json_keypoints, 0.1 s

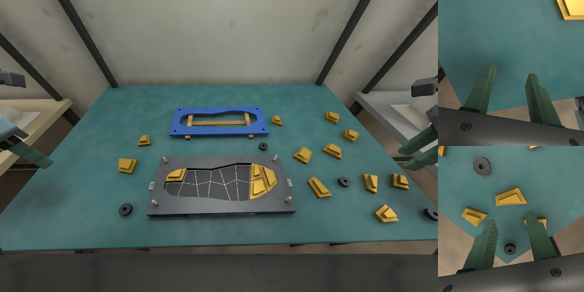R 389 -417 124, -2 -1 -100, 89 -46 -1, 35. L 385 391 126, -1 1 -100, -42 -91 0, 37. Base. Head 0 52. Camera 211 0 388, 62 0 -78, 0 -100 0
{"right": {"points": [391.4, -415.6, 244.4, 364.7, -404.2, 124.8, 413.3, -429.5, 124.1]}, "left": {"points": [385.7, 389.8, 246.2, 372.7, 364.5, 126.2, 396.6, 416.6, 126.3]}, "base": [0.0, 0.0, 0.000], "head": [0.000, 0.900]}

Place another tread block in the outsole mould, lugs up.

{"right": {"points": [438.4, -392.9, 235.5, 414.7, -377.8, 115.6, 459.1, -409.9, 115.3]}, "left": {"points": [431.6, 348.6, 245.2, 411.6, 327.2, 125.4, 449.7, 370.0, 125.1]}, "base": [0.0, -0.1, 0.000]}
